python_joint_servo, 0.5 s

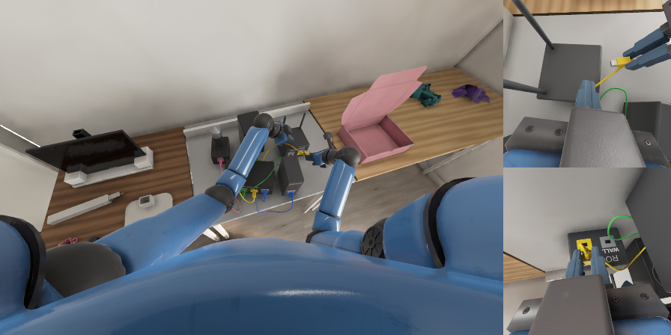R joints 27 2 113 28 -90 141, 517 -323 98, 55 24 -80, -34 94 5, 16. L joints -33 35 72 26 -74 -55, 588 -230 150, 21 -63 -74, -98 -10 -18, 0. Torso joints 652. Base. Camera 96 -6 780, 49 -4 -87, -8 -100 0
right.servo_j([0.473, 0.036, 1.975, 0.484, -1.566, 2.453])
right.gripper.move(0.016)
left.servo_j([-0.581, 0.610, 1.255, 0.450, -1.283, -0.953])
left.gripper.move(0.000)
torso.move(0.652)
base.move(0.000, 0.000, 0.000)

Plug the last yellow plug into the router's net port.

right.servo_j([0.388, -0.107, 1.938, 0.339, -1.217, 2.563])
right.gripper.move(0.000)
left.servo_j([-0.595, 0.751, 0.983, 0.490, -1.236, -0.814])
